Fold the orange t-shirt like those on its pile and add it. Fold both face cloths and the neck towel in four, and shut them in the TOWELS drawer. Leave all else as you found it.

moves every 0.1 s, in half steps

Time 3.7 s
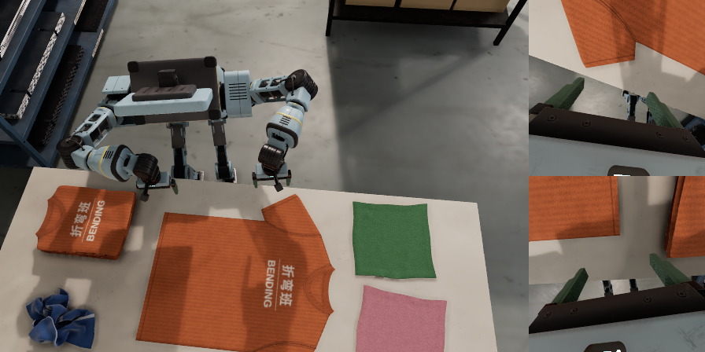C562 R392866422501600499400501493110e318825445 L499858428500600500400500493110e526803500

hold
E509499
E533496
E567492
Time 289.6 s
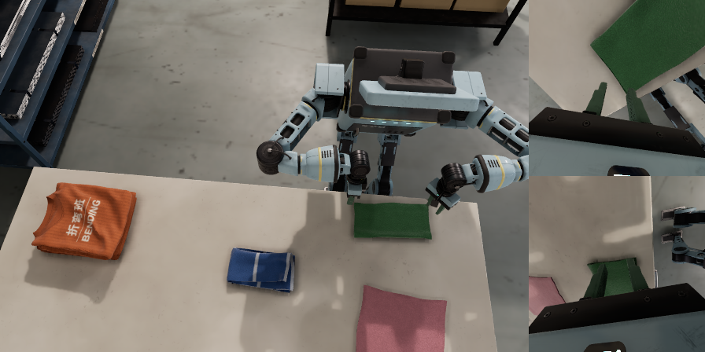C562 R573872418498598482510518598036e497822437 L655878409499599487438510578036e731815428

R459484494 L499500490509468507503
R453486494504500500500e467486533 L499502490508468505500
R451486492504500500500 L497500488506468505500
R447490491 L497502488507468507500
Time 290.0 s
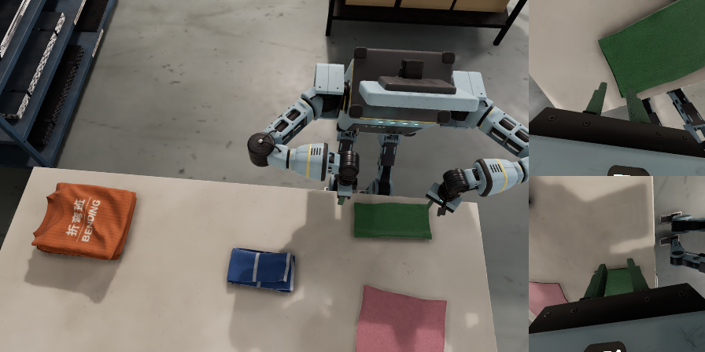C562 R563869416499599484509516598036e489820444 L654878407497600492420503561036e731815428

R443490493504500500500 L497504488509466507500
R441490493 L499504488508466505500
R439490493504502502500 L499504488506468505500
R435492494 L497504488507468507500
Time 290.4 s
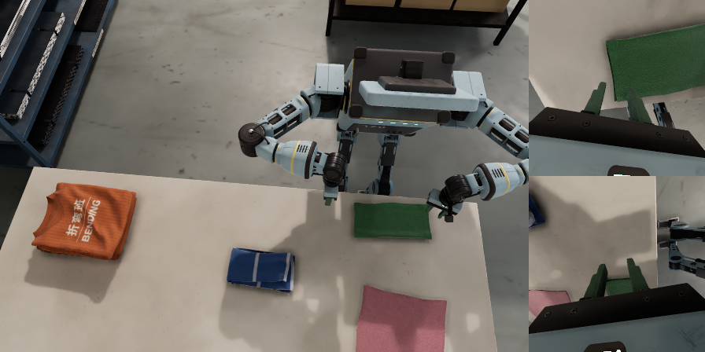C562 R550867414499599487510513599036e481819454 L654879404494600497408496539039e731817428

R431494492504500500500 L497504488509468507500
R435498494 L497506488506470505500
R441498493502500500500 L497506488506472503500
R453498494502500500500 L499504490504480504500
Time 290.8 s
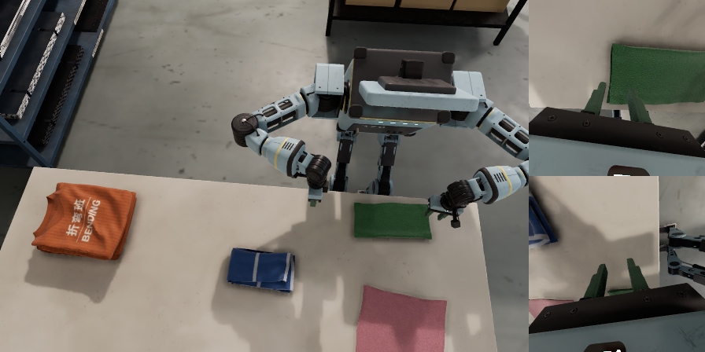C562 R536866413499599489510511599036e475819465 L653880402490599500402490516039e731818428

R468498497 L499504494502486504500e498496500
R482500498 L500502496502492502500
hold
L500500500
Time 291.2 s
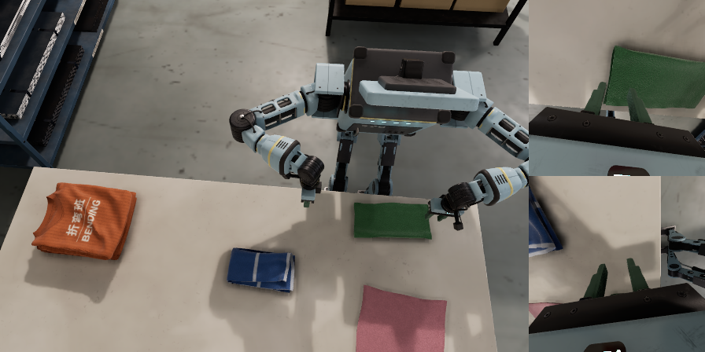C562 R531866412499599490510510599036e473819468 L653881401488599501401488509039e731818428

hold
hold
L500504500
L500510502
L498520502
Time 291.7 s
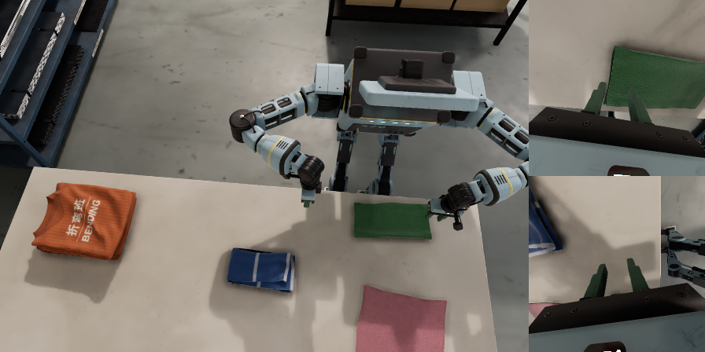C562 R532866412499599490510510599036e473819468 L653882401488599501401488510039e731818428

L498526504
L499532506
L499536506
L498536504500498500500
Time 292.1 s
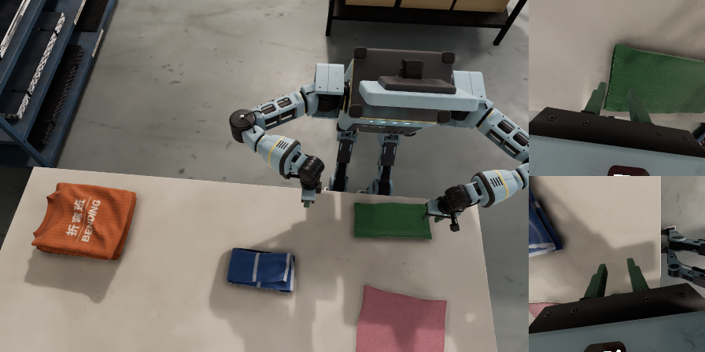C562 R532866412499599490510510599036e473819468 L653889402488599501401488510039e731822428

L498532504
L498524504
L500518502
L500510502
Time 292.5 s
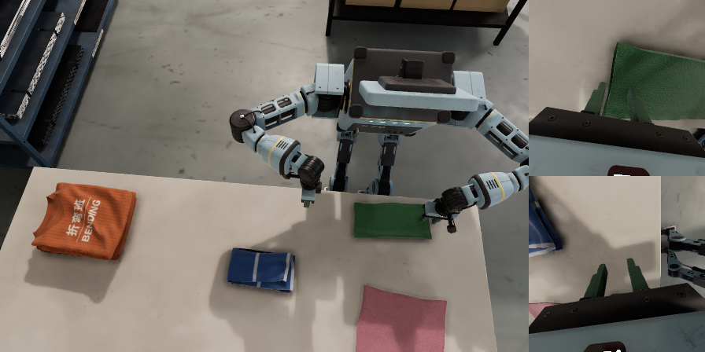C562 R532866412499599490510510599036e473819468 L653894402488599501401488509039e730824427

hold
hold
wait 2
L500504500
L500506500
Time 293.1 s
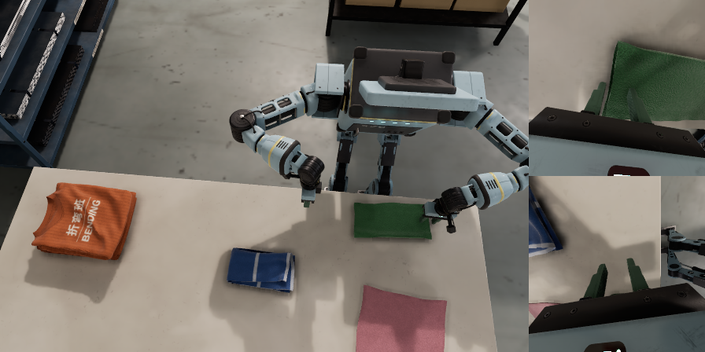C562 R532866412499599490510510599036e473819468 L653895403488599501401488509039e730825428

L500506500
L498506498
L498508500
L500508500
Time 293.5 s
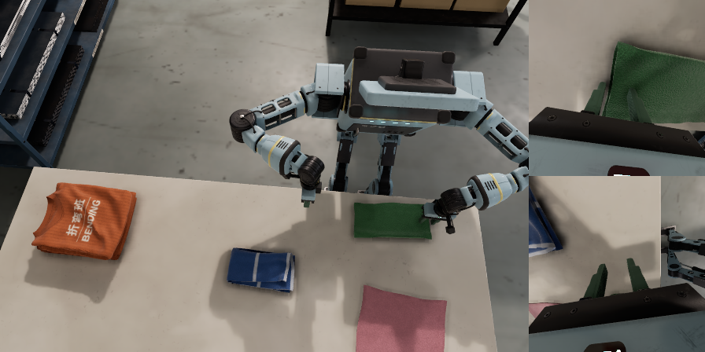C562 R532866412499599490510510599036e473819468 L652896403488599501401488509039e730826427

L500506500
L500506500
L498506500
L498506500
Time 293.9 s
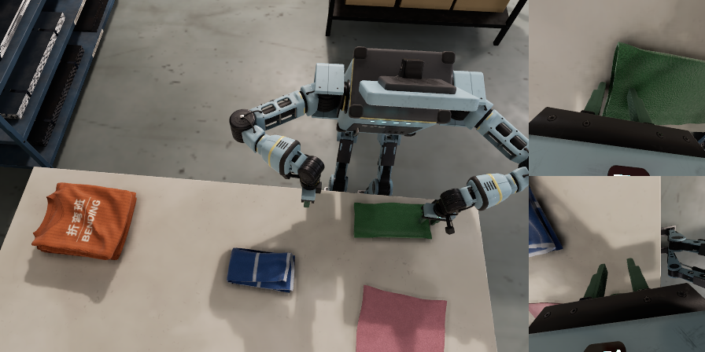C562 R532866413499599490510510599036e473819468 L652897403488599501401488509039e730826427

R500500500
L500506500500500500495
hold
L500506500500500500497
hold
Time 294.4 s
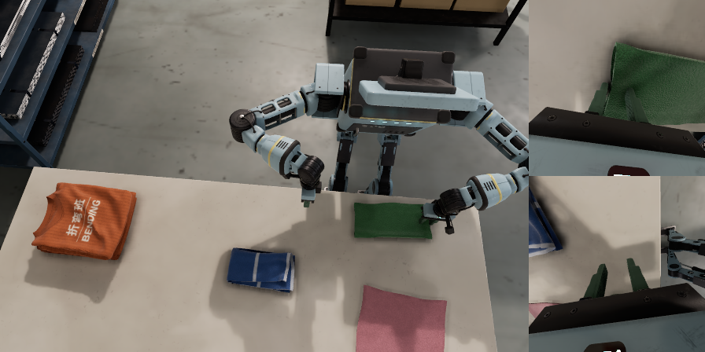C562 R531866413499599490510510599036e473819468 L652897403488599501401488509031e730826427

hold
hold
L502508502500500500493
hold
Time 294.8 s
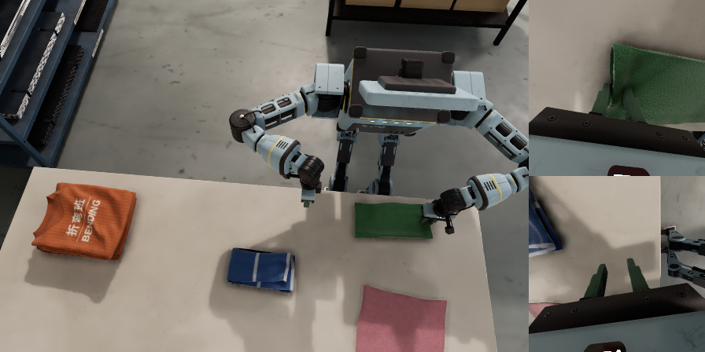C562 R531866413499599490510510599036e473819468 L652897403487599500401487509025e730826427

hold
hold
L504508502502500498493
hold
L504508500
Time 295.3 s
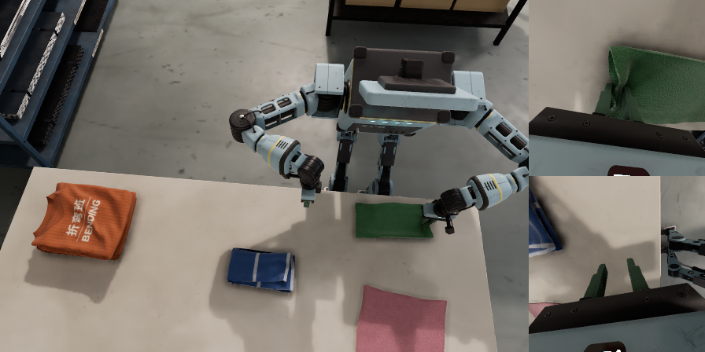C562 R531866413499599490510510599036e473819468 L652897403487599501401487509019e730826428

L500500500500500500500
hold
hold
L502504500500500498503
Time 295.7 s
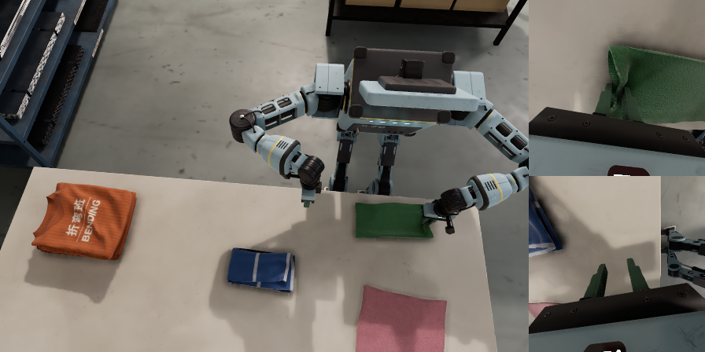C562 R532866413499599490510510599036e473819468 L652897403486599501401486509018e730826428

hold
L500502500500500500500
L500502500500500500490
L500504500500500500490
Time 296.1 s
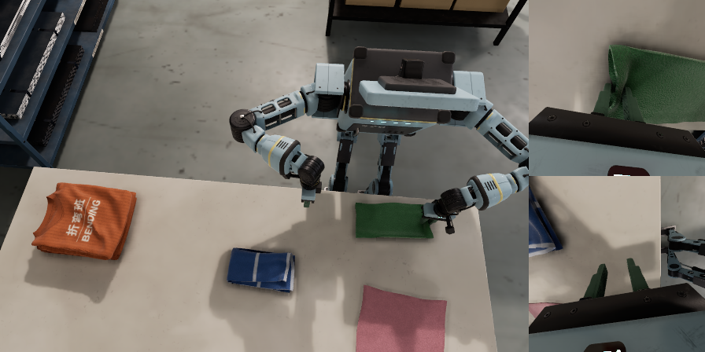C562 R532866413499599490510510599036e473819468 L652897403486599500401486509021e730826428

L500504500500500500490
L502506500500500500504
hold
L500504500500500498495
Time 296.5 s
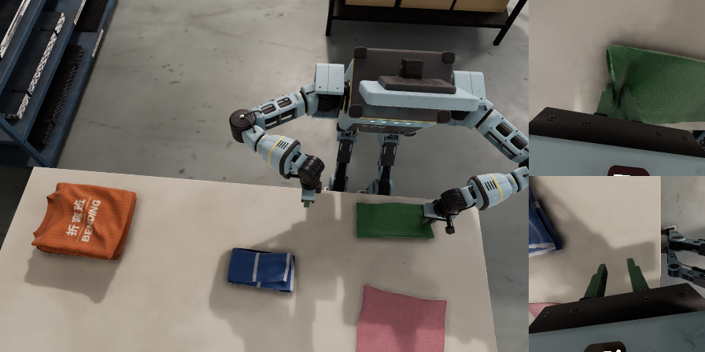C562 R532866413499599490510510599036e473819468 L652897402486599500401486509016e731826428

hold
hold
L502506500502500500494
L502506500502500500494
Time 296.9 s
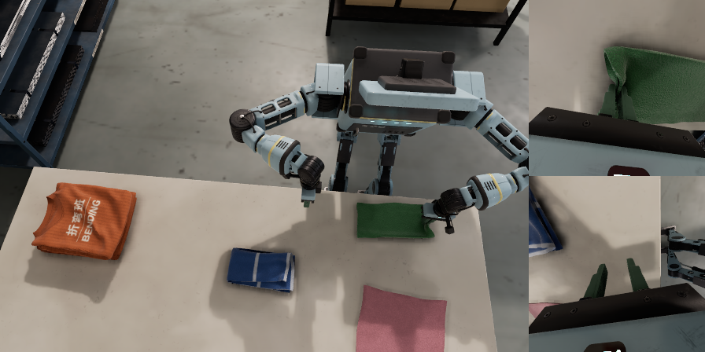C562 R532866413499599490510510599036e473819468 L651897402486599500401486509006e730826428

hold
L502504500
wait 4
L496498500
L490488501500500498500
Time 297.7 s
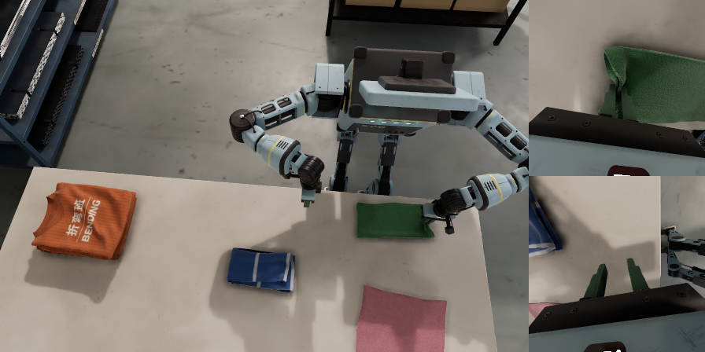C562 R532866413499599490510510599036e473819468 L651896403487599501401487509006e730826427

L480476502500500496500
L470466503499500494500
L462458501499500494500
L458456502499500494500
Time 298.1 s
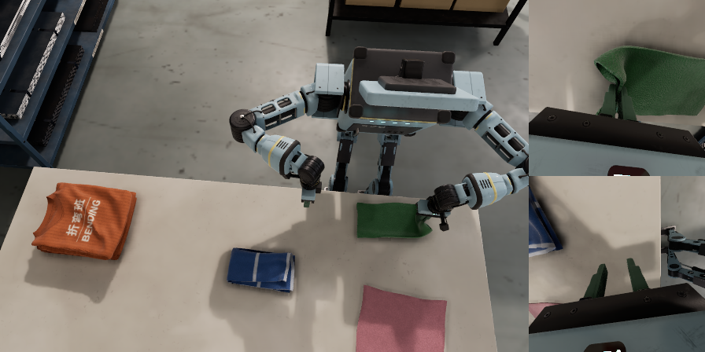C562 R532866413499599490510510599036e473819468 L644889403491600501401491509006e725824423

L456458502499500492500
L454460502499500492500
L452460502499500490500e443470467
L448460503499500490500e435468468
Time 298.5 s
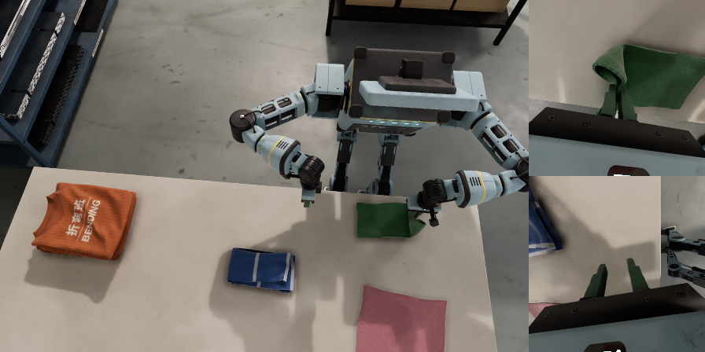C562 R532866413499599490510510599036e473819468 L634880403497600500400497509006e713818416

L446464503499500490500e431472470
L446470503499500490500
L446480503499500488500
L444490501499500488500
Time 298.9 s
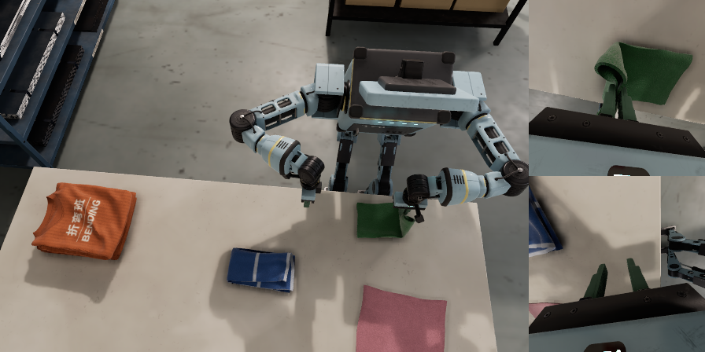C562 R532866413499599490510510599036e473819468 L622874404505600499401505509006e698813410

L442506503499500490500
L442518503499500490500
L444526503499500488500
L444530503499500488500
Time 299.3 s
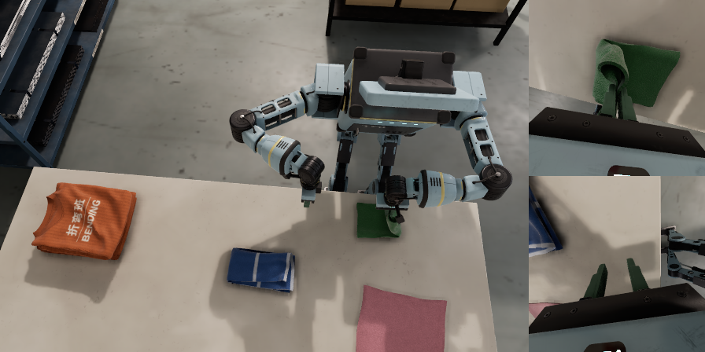C562 R532866413499599490510510599036e473819468 L609878405513599499401514509006e681815407

L446532503499500490500e426510498
L448534505499502492500e430510502
L452536504499502492500
L454540502499500492500
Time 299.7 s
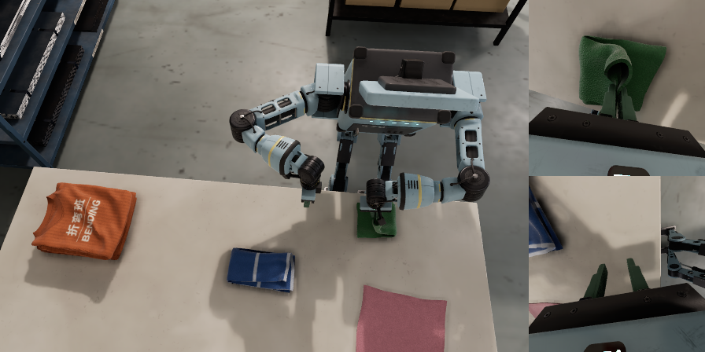C562 R532866413499599490510510599036e473819468 L599886406520598498402520509006e665818407

L458538502497500494500
L466536503497500494500
L476528502500500496500
L484520499500500498500
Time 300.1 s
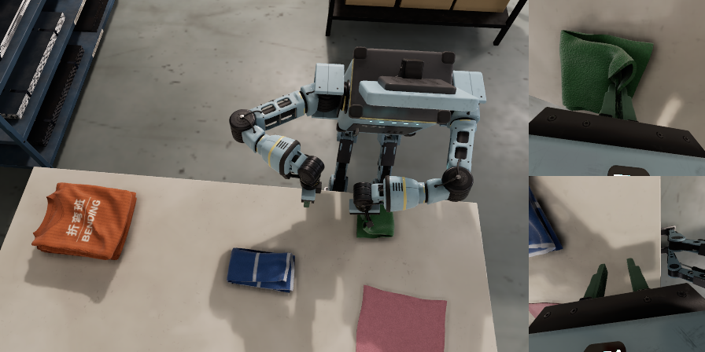C562 R532866413499599490510510599036e473819468 L592893406524597498403524509006e655823409

L492512499
hold
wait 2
L498500500500500500515
L492496501
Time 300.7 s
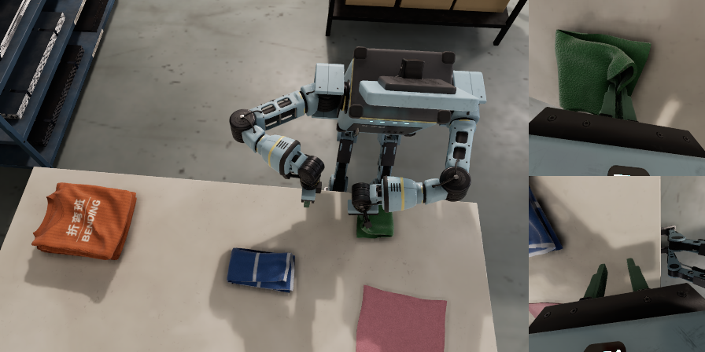C562 R532866413499599490510510599036e473819468 L591893406524597498403524509012e653823410

L486488501500500500521
L478472502
L472456500500500504500
L477442492501500510500
